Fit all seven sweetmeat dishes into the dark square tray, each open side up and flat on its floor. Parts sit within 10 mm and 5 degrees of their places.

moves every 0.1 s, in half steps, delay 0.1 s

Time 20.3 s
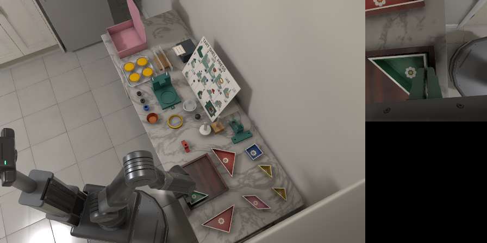C562 R497869333520595477412507453004e457726326

R498518499
R498516499
R499514497
R497510495
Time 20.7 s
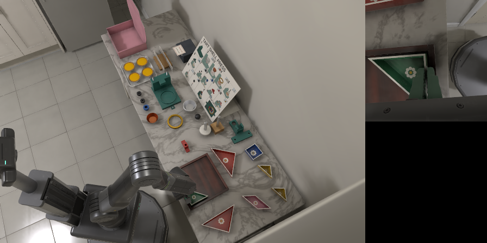C562 R497874333520595478412507453004e461729327

R496508492
hold
hold
hold
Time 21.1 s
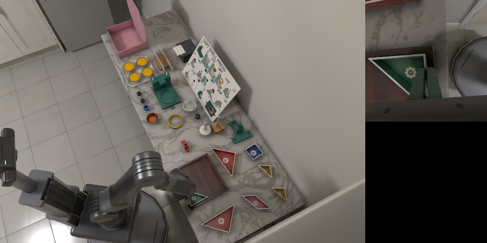C562 R497876332520595478412508453004e463730327

R498498499500500500514
hold
hold
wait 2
R498500499
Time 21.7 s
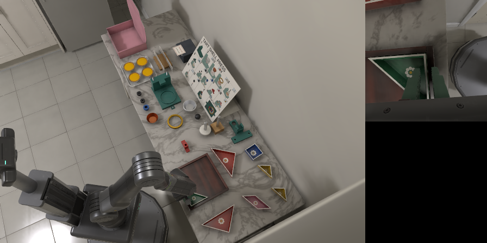C562 R497876332520595478412508453018e463730327

R500486500
R506462500501498498500
R530450503499492496500
R568460509499482491500
R598476514499476489500
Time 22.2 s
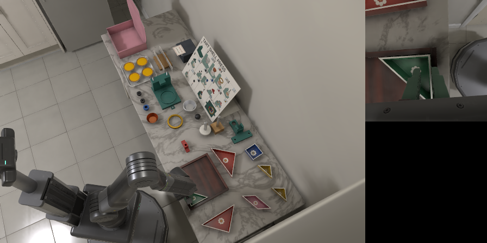C562 R502868333523595478415509449018e458727325

R609490514498474487500
R611496514496472486500
R610498516496472486500
R608498516496472486500
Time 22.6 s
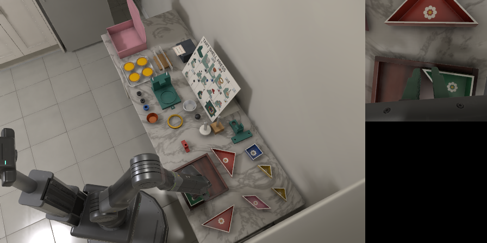C562 R522867335534592482426515435018e463730325

R608496516495472484500
R608496516493472483500
R608496516490472484500
R609496514490472484500
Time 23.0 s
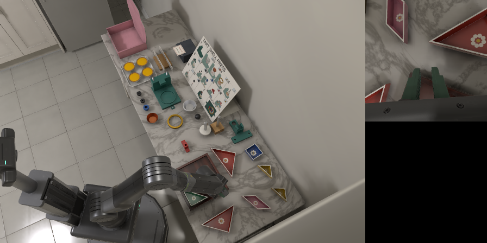C562 R546866339547587486442518420018e472736325

R608494516491472482500
R608496516489474482500
R608496516487474481500
R609494514487474481500
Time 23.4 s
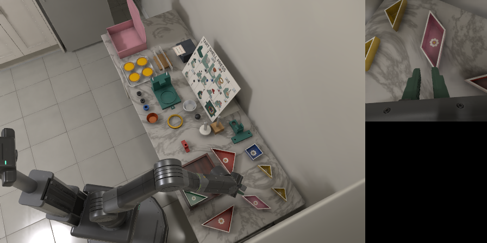C562 R570866342559580490462517409018e481745326

R609494514488476479500
R608494516486476479500
R608494516484476478500
R605498514484478478500
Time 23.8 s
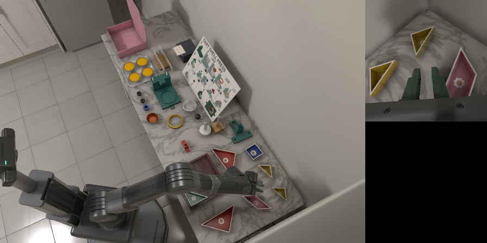C562 R597865346572569495484510402018e493759326

R594508513486480479500
R574520511489484482500
R546530506494490487500
R522528503495496494500
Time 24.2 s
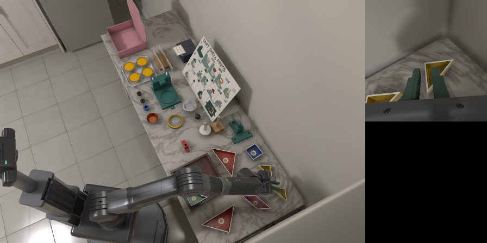C562 R615868349581559499497501400018e500773327

hold
hold
R496498499501500498500
hold
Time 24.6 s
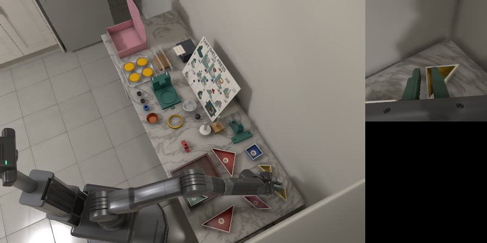C562 R617871349582558499498500400018e501775328

hold
hold
R508510501
R516522501500498500500
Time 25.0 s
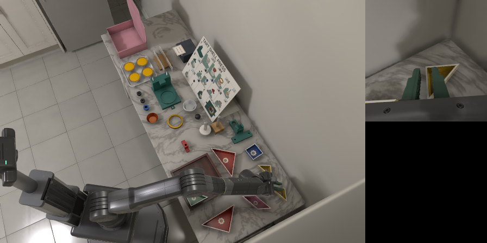C562 R617871349582557499498500400018e501775328

R515528499
R507522498
R499518497
R498510499
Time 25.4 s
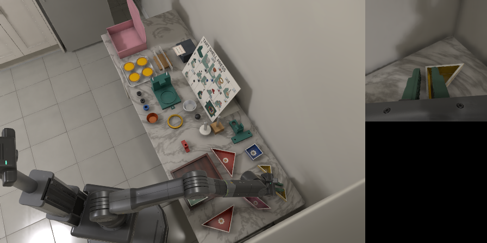C562 R620877349582558499499500400018e504781327

hold
hold
R496498499500500500482
hold
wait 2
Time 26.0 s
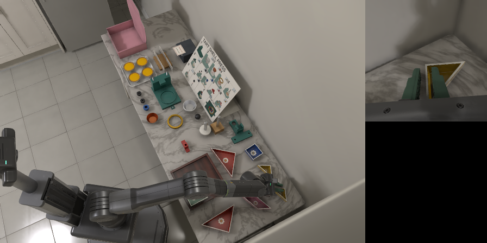C562 R620878349582557499499500400018e504782327

hold
R498498499
R498494499
R496474499501500498500
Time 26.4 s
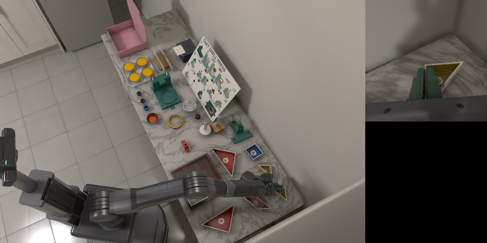C562 R620878349582557499499500400004e504782328

R492452499499498497500
R484446499494496494500
R478456497493492489500
R475466498493490489500
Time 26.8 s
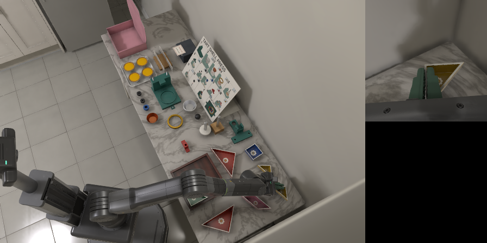C562 R618871349583556499501498400003e502776328

R473474500492488491500
R464478501493484496500
R452480499492480498500
R434486498491474503500
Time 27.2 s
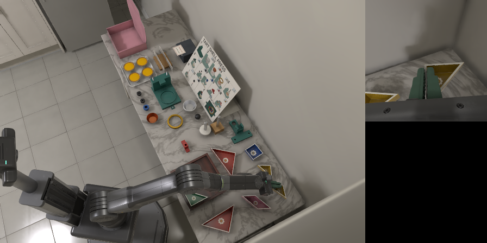C562 R613865349586551505510492401003e497768329

R418494501489468507500
R411498501489464507500
R410502501491464508500
R408504500492464506500
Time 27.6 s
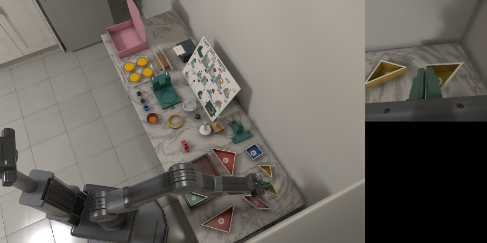C562 R598863350582554520532486406003e491757326

R410502501492462504500
R410500499494462505500
R410500501494462505500
R410500501497462503500
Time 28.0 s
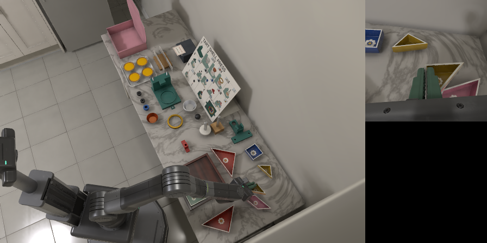C562 R579863350572559538557483419003e486749321

R408500500499462502500
R406500499501462503500
R405498501501462503500
R403500501505462506500
